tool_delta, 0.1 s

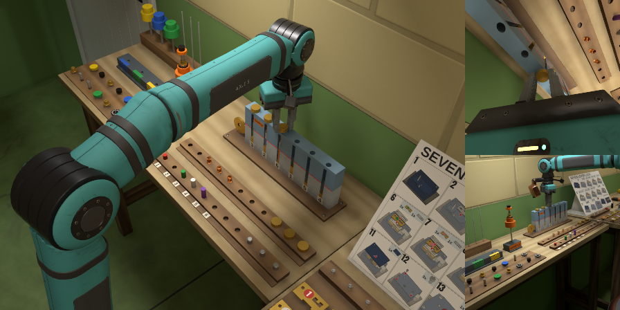R 110 746 866, 0 100 0, -97 0 -23, 24. Camera 885, -1 70 72, 100 1 0

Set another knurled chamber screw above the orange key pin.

R501500500500500444515
